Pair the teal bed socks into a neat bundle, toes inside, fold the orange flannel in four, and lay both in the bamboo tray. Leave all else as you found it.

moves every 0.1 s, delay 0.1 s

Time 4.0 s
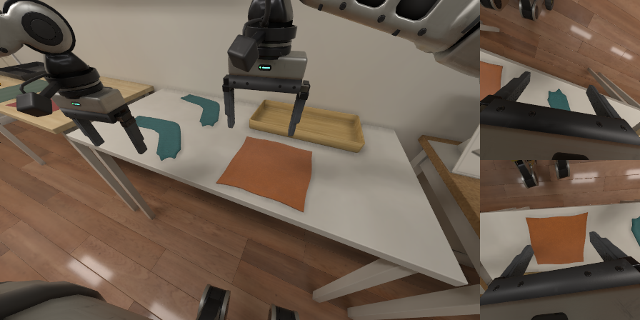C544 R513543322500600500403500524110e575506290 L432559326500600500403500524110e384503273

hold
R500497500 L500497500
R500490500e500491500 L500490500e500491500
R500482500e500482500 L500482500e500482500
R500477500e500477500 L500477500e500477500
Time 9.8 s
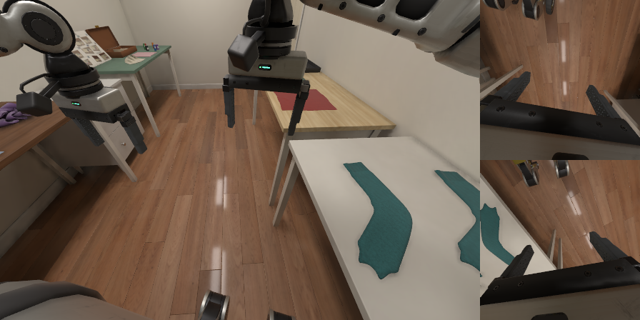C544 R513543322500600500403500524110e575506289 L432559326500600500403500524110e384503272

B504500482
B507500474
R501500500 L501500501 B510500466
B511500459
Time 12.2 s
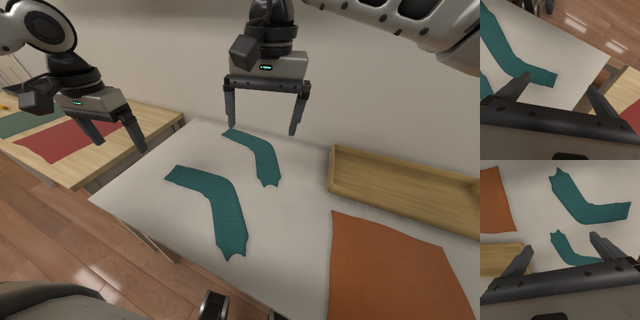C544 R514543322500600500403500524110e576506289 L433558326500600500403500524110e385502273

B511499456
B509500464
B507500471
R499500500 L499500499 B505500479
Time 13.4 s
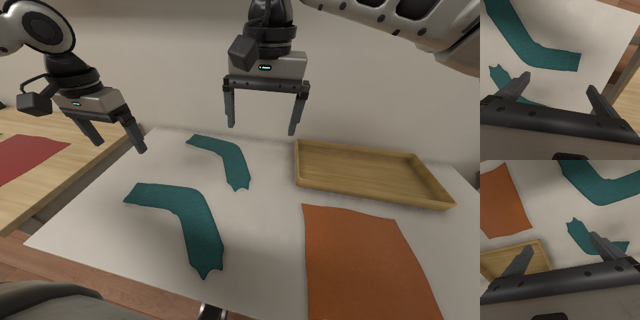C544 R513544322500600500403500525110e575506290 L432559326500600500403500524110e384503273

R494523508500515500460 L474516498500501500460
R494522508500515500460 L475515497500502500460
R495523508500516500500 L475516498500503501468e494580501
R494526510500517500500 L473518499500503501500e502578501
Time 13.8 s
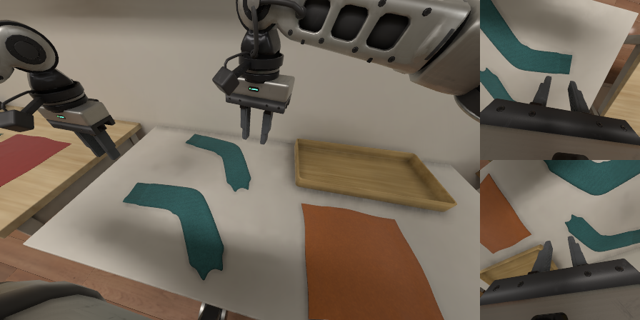C544 R511553326500600500411500545030e573510291 L421565325501600500404500527031e378521269

R493528511500518500500 L470520499e505557493
R493528510500519500500 L469520498499501501500e503533487
R493530510500521500500 L471521499499502501500e500517484
R494529510501520500500 L476520500500503501500e500511487
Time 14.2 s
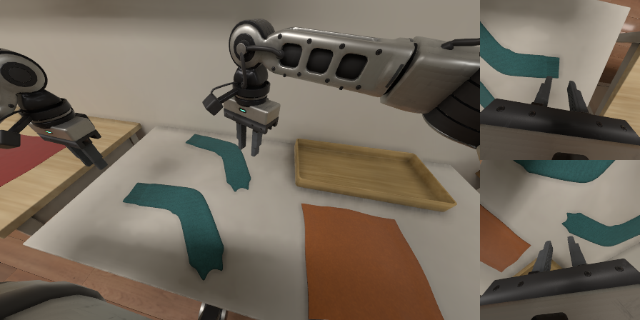C544 R508566330500600499427500569031e570515293 L409574325501600500404501529031e380547267

R495523508501515500500 L487515501
R496517507500511500500 L496511503501502500500
R496514506500510500500 L500509507
R496514505500509500500 L501510510501501500500
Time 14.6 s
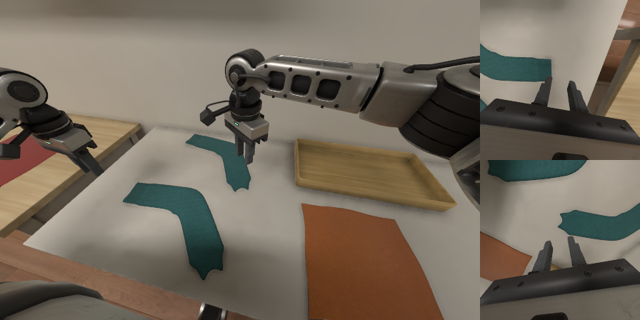C544 R506575334500600500445500583031e566520295 L404580326501600501406501533031e380551263

R497513505500509500500 L502509513502502500500
R497512504500509500500 L504508516503502499500
R497512504501508500500 L506507520503501499500
R498511504501507500500 L507506523504501499500
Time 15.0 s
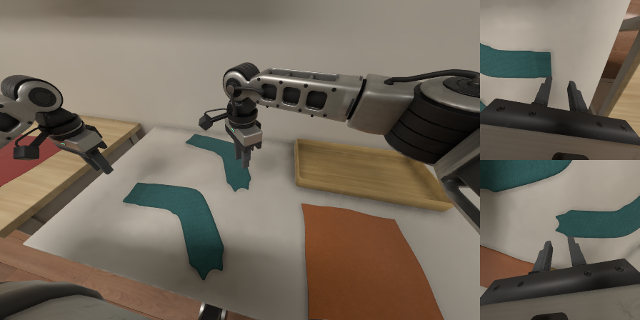C544 R504581336500600500457501590031e564523295 L406584332501600503406500535031e380548265

R498509504500506500500 L508505524504501498500
R498508503500505501500 L508505523504501498500e503495513
R498508502500505501500 L510505527505501498500e510519518
R498508503500506500500 L515506533505501497500e516529525
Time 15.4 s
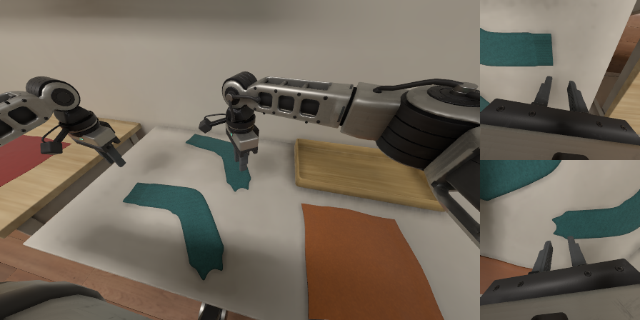C544 R503585337500600500465500594031e562525295 L409586342504600509407500536031e379541270

R498508504500505500500 L518505538506501498500e521528529
R498508503500505500500 L521504540506501498500
R499507502500505500500 L524504542507501498500
R499506502500504500500 L527504545507501498500
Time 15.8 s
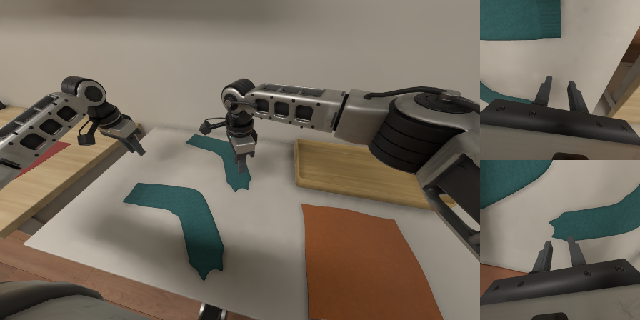C544 R503589339500600500474500596031e560528296 L419589361508598518408500538031e392556286

R499504502500503500500 L531503548508500497500
R499504501500503500500 L534502551508500497500
R499503501 L538502553508500497500
R499503501500501500500 L542502555509500497500
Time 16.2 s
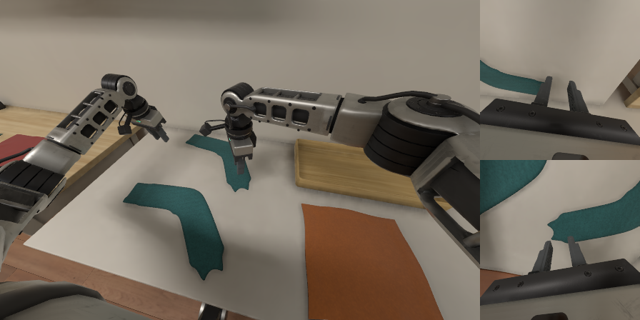C544 R502591339500600500478500597031e559529296 L431590380512596527408500539031e403559298

R500502501500501500500 L542501551508500497500
L538501544507500497500
L525501528505500498500
L510501512
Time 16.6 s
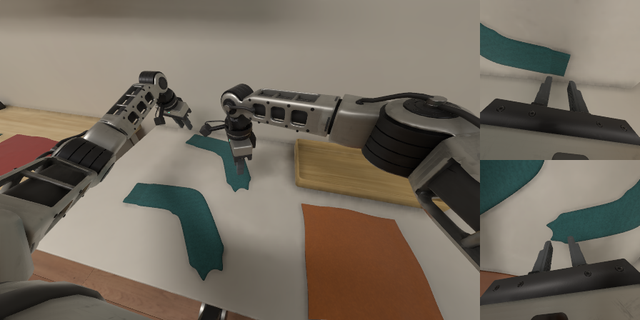C544 R502591339500600500479500598031e559529296 L448590400516592536408500540031e423556311

hold
L499501501
hold
L500500500
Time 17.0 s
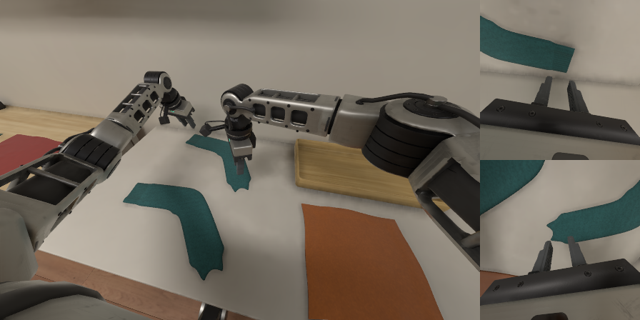C544 R502591339500600500478500598031e559529296 L450590402516592537408500539031e426555313

R500501500 L500501500
R500515501 L501515501
R500532503500501500500 L502533503
R500537503 L503538504
R500532502 L502532503
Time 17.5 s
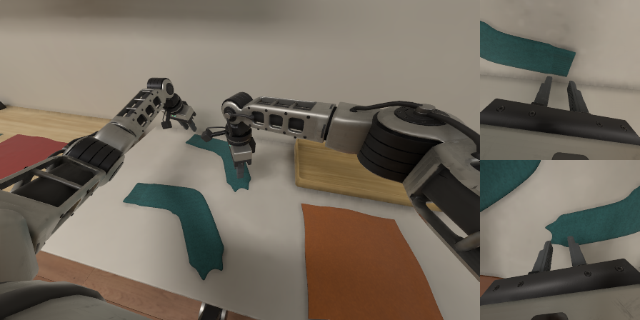C544 R502598340500600500479500598031e558533296 L450597403516592537408500539031e427558313

R500525501 L501524501
R500519501 L500518500
R500510500 L500510500
R500503500 L500504500
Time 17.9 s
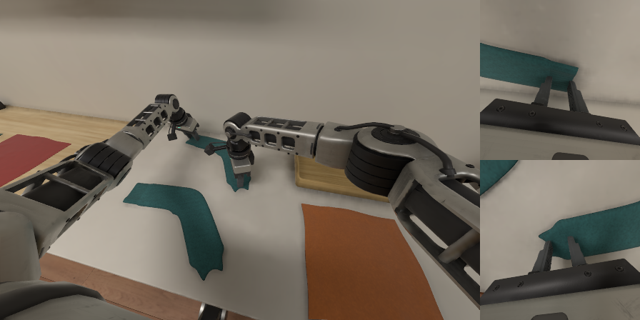C544 R502610341500600500479500598030e556539295 L451609404516591537408500539031e430561312

R500503500
hold
R500503500500500500496 L500503500500501500496
R500503501 L501503499
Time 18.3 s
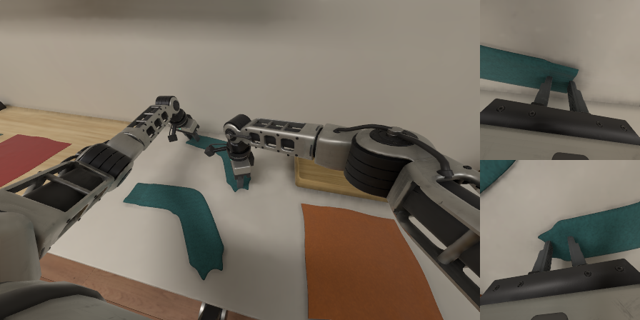C544 R502610341500600500479500598030e556540295 L450609404516591538408500539028e430561312

R500503503499500500490 L503503498500500500490
R499503504 L504503498499500500490
R499503505500500499495 L505503498499500500495
R500503505 L505503498
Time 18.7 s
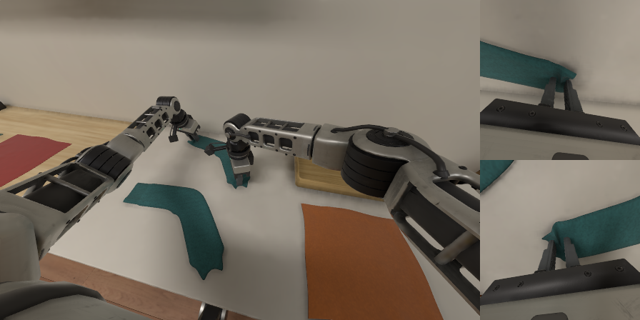C544 R502610342500600500479500598012e554540295 L452609403516591538408500540012e430561312

R500503504500500500494 L504503498499500500494
R500503503499500500494 L503503498499500500494
R500502502 L502502499
R499491503500500500500 L502492498
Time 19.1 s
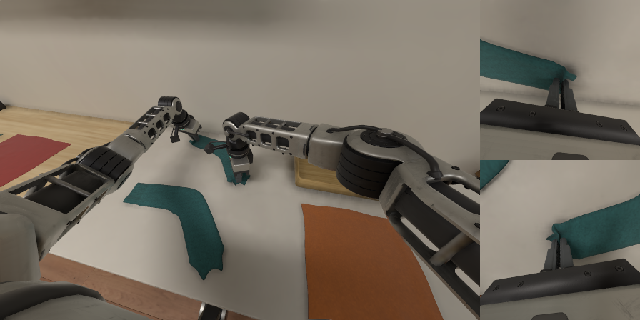C544 R501610344500600500479500598004e552540295 L453609403516591538408500540005e430562312

R498477504 L503478497
R498464503 L502464497
R497458503 L502457497
R498452503 L502452497
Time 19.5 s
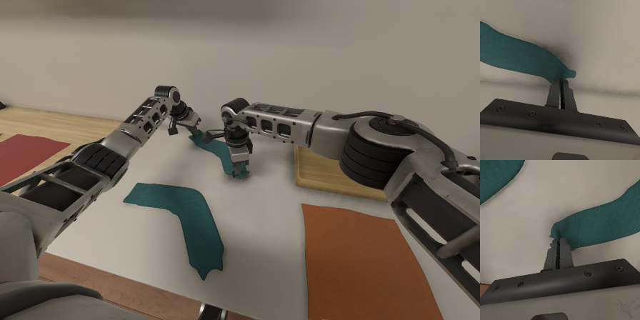C544 R501596345500600500479500598004e552533295 L454595401516591538408500540005e428559312

R498449502 L502448498
R499464501 L501463498
R500486500 L501486499
hold
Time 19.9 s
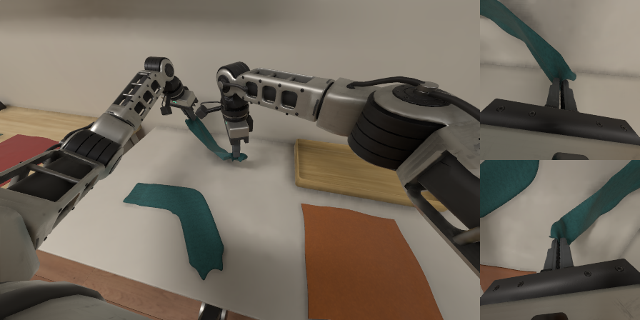C544 R500581346500600500479500598004e552525296 L455580400516591538408500540005e427554314

hold
L500500500
hold
B493500496
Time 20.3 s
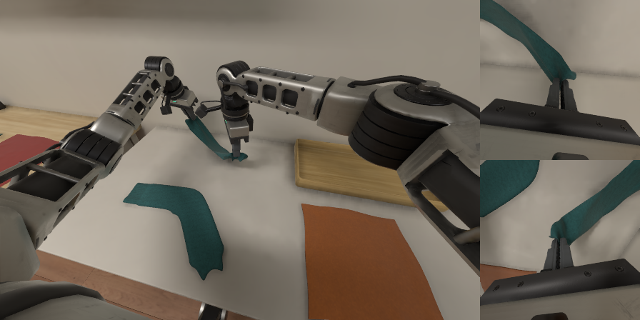C544 R500581346500600500479500598004e552525295 L455580400516591537408500540005e427553314

B480500488
B465501479
L501497498 B453501471
B446501467
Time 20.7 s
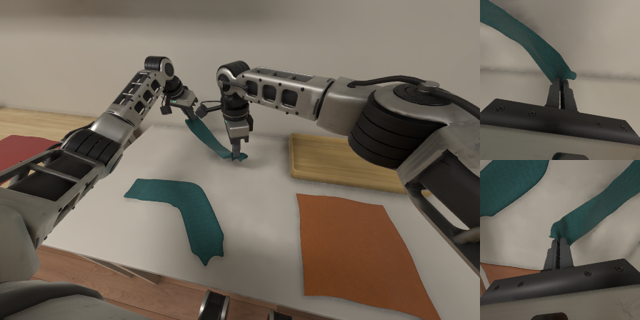C544 R500582345500600500479500598004e552525295 L455581400516591537408500540005e427553314

B446502467
L500500500 B452502471
B462501477
B477500485
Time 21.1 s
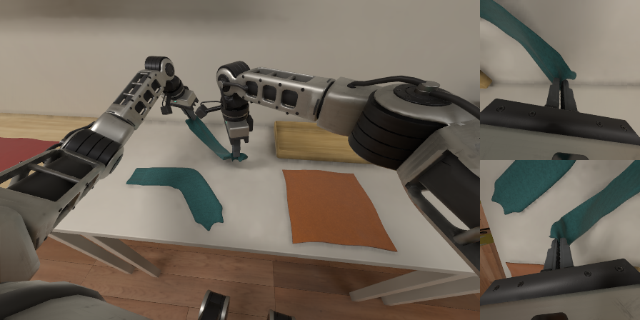C544 R500581346500600500479500598004e552525298 L455580401516591537408500540005e427553316

L499501501
R500501502
hold
hold
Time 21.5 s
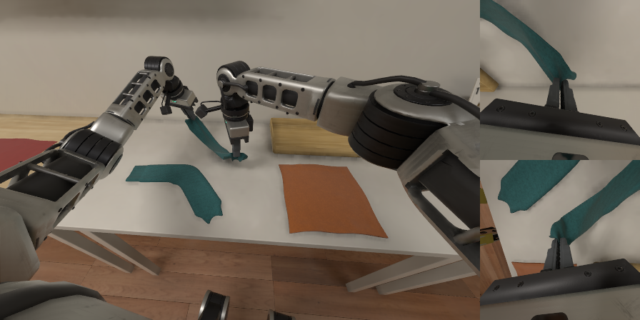C544 R500582345500600500479500598004e552525295 L455581400516591537408500540005e427553314

hold
hold
hold
hold
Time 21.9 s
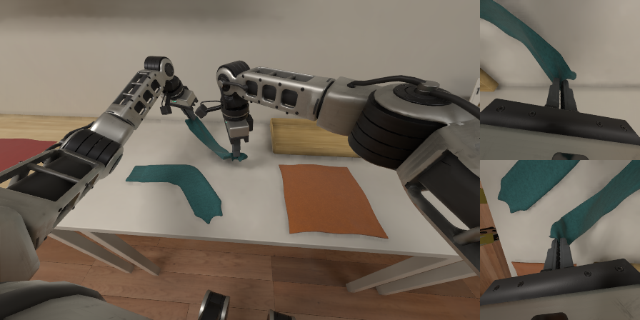C544 R500581346500600500479500598004e552525295 L455580400516591537408500540005e427553314

hold
R491500492498494503500 L481501481493494500500
R482500485497488506500 L462502461486488501500
R478500482497486506500 L455502454485486502500
R479500482496486507500 L456502454484486503500
